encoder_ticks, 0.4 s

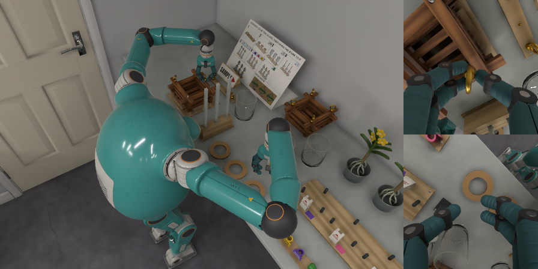R joints 95 102 -68 134 112 -90 -80, 305 -313 206, -1 -1 -100, -70 71 0, 25, tips 0 -22 146, 12 21 147, -12 20 146. L joints 71 75 -46 111 -87 100 14, 430 291 146, 0 1 -100, 79 -61 -1, 6, tips 0 14 145, 12 -12 147, -12 -7 146. Torso joints 474. Base. Camera -232 -705 1178, 34 53 -78, 85 -53 1
3132,3212,1274,3573,3321,1029,1135,25,0,-22,146,12,21,147,-12,20,146,2857,2901,1521,3306,1057,3182,2207,6,0,14,145,12,-12,147,-12,-7,146,474,0,0,2048

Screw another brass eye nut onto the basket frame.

3132,3212,1274,3573,3321,1029,1135,25,0,-21,146,12,21,147,-12,21,146,2845,2927,1530,3384,1082,3170,2653,0,0,8,143,12,-5,144,-12,-5,145,474,0,0,2048
